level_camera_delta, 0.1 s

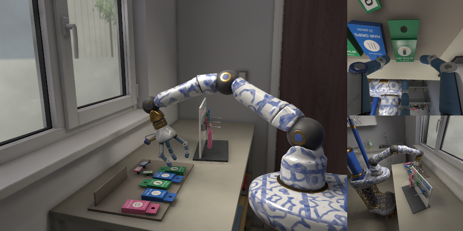R 4 427 1130, 41 91 -11, 66 -21 73, 74, tips 0 -45 146, 39 22 146, -39 22 146. Base. Camera 1351, 0 21 98, 100 2 0

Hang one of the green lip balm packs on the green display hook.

R503512500500499500501t500500500i501500500m500500500 B500500500
